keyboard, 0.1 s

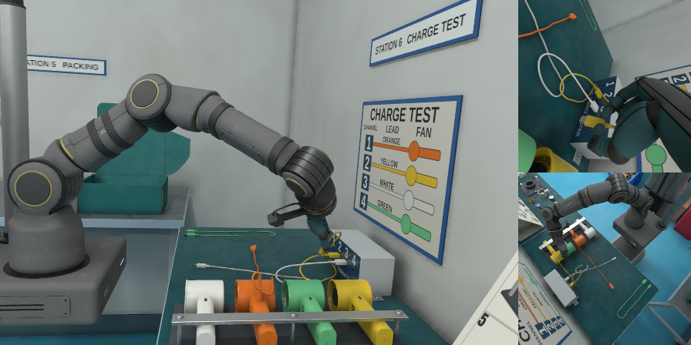R 144 243 746, 39 92 12, 2 -14 99, 3, tips 15 28 91, 16 48 92, 5 38 53. Base. Camera 356, 1 14 99, 100 -5 0

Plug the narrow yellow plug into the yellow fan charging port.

> d10 f1 s19 q1 l5 x3
